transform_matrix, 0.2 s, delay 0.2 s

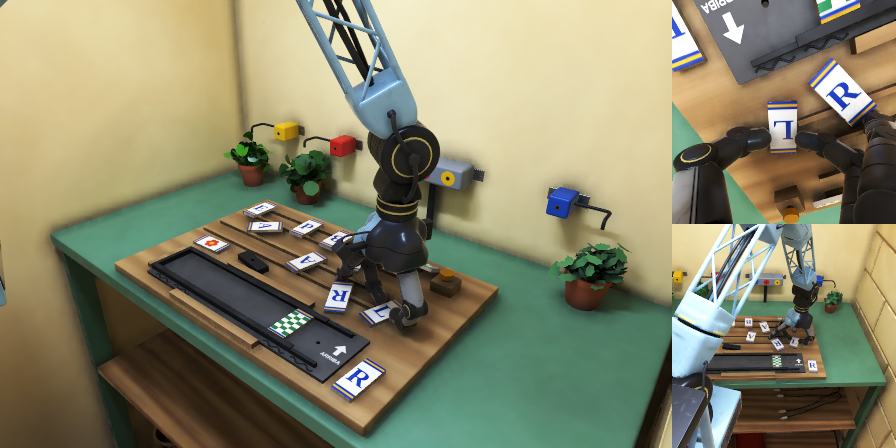R 662 -206 849, 1 4 -100, 13 99 4, 28, tips 0 -28 158, 30 107 170, 0 24 160, -30 106 170. Camera 231 -704 1330, 49 75 -45, 84 -55 1
matrix: -0.991 0.131 0.006 0.662 0.132 0.990 0.040 -0.206 0.000 0.041 -0.999 0.849; gripper: 0.028; thumb: 0.000 -0.028 0.158; index: 0.030 0.107 0.170; middle: 0.000 0.024 0.160; ring: -0.030 0.106 0.170

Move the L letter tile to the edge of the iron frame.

matrix: -0.991 0.133 0.005 0.662 0.133 0.990 0.036 -0.206 0.000 0.037 -0.999 0.863; gripper: 0.013; thumb: 0.000 -0.025 0.157; index: 0.030 0.106 0.171; middle: 0.000 0.020 0.159; ring: -0.030 0.106 0.171
